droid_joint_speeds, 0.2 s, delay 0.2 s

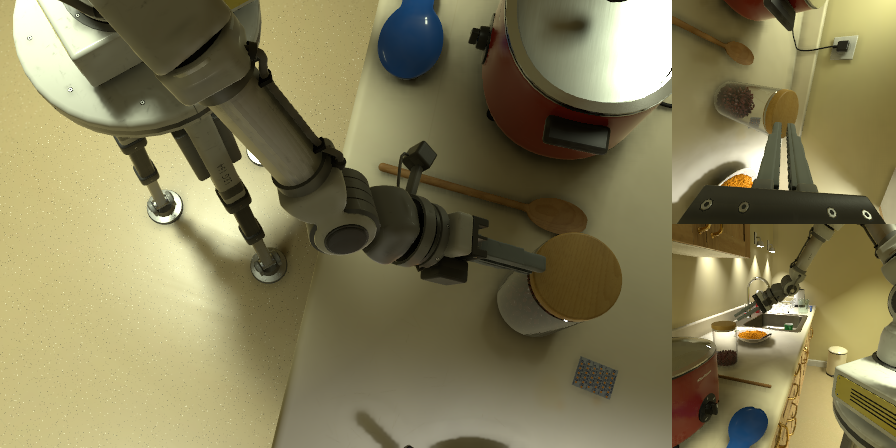R joints 9 36 19 115 109 31 -60, 577 208 214, 51 66 -55, 34 43 84, 7. Torso joints 437. Camera 601 -49 972, -22 13 -97, 53 85 0

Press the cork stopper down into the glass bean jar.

[-0.02, 0.02, 0.01, -0.04, 0.00, -0.02, 0.02, 1.00, 0.000]
